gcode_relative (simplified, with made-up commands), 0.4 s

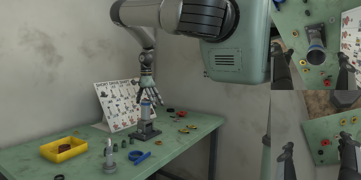R 435 -538 306, 0 0 -100, 0 100 0, 126, tips 0 -75 145, 23 74 147, 0 74 147, -23 74 147. L 532 -23 176, -2 0 -100, 99 -12 -2, 126, tips 0 74 145, 23 -98 133, 0 -72 147, -23 -102 130. Base. Camera -249 747 423, 74 -66 -16, -66 -75 0

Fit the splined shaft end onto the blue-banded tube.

T2 G91 G1 X-2.1 Y3.5 Z39.2 A0.0 B0.0 C0.5 S97.5
T2 M100 (thumb) 0.0 -11.8 -0.1
T2 M100 (middle) 0.0 13.6 -0.4
